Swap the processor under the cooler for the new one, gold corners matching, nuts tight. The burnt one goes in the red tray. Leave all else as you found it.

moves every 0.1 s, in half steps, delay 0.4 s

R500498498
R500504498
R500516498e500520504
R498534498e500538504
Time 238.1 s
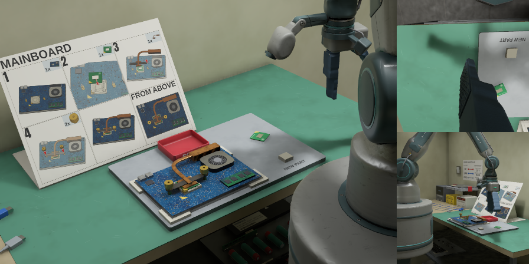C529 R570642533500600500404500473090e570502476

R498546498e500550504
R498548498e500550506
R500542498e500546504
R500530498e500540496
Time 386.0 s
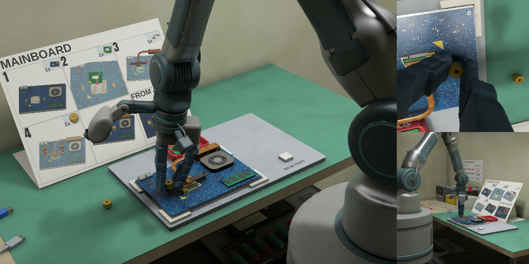C529 R476668488485599497403485484017e521520460

R506500504502582502500
R506500504502572500500
R504500502502546500500
hold
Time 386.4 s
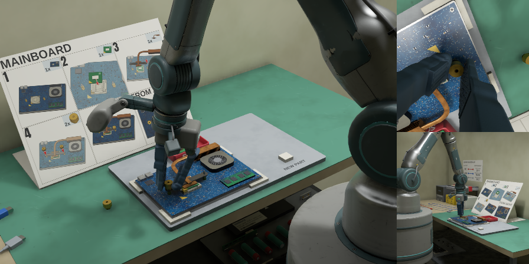C529 R476668489485599503404485523017e520520459

hold
hold
hold
R502498500500500500511
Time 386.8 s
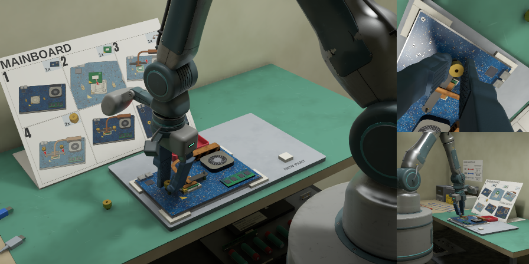C529 R477668490488599510426485565017e519519457

hold
hold
hold
hold
R500496500
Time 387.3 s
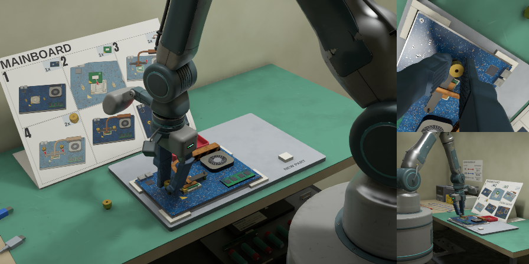C529 R477668490489599510426485566016e519519457

R498496502
hold
R500496500
hold
hold
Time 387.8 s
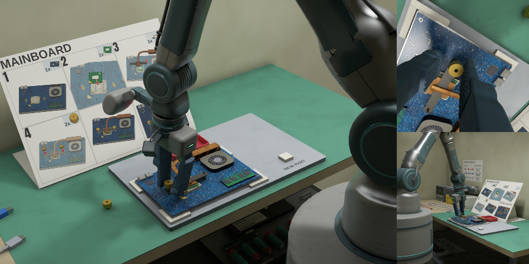C529 R476668491488599510426485566028e519519457

R502492498
R502486498
R502476498
R500470498500498500500
R496468498500486500500
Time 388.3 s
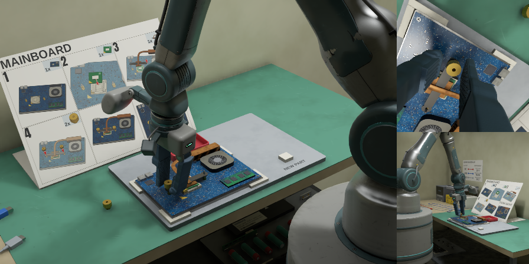C529 R476667491488599510426485566028e519519457

R488470495500468500500
R476480493500442500500
R463488488500418500500
R455494486498400500500
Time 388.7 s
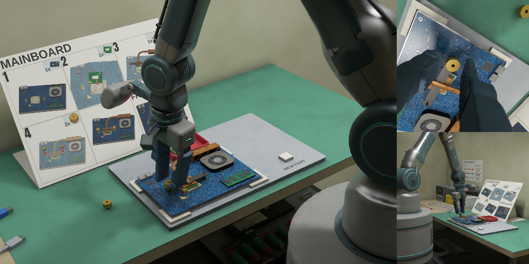C529 R476664491488599510426485566028e521517455

R453496486498390500500
R453498486500386500500
R453498486500386500500
R453496486500386500500
